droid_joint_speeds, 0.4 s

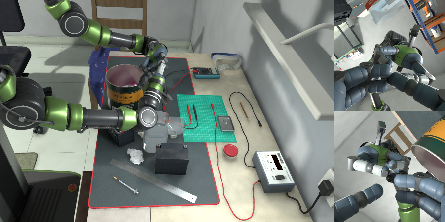R joints -20 18 55 126 -65 98, 537 172 250, -14 98 -15, -59 -21 -78, 14, tips 0 -16 130, 12 15 130, -12 15 130. L joints 25 21 48 108 -97 127, 540 187 239, -14 -99 -9, 78 -16 60, 0, tips 0 8 130, 12 -6 130, -12 -9 131. Torso joints 724. Base. Camera 555 -709 862, 5 74 -67, 100 0 7

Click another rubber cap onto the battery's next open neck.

[-0.02, 0.06, 0.02, -0.25, 0.01, 0.21, 0.88, 0.000, 0.000, 0.000, 0.000, 0.000, 0.000, 0.000, 0.000, 0.000, 0.00, 0.00, 0.00, 0.00, 0.00, 0.00, 1.00, 0.000, 0.000, 0.000, 0.000, 0.000, 0.000, 0.000, 0.000, 0.000, 0.000, 0.000, 0.000, 0.000]
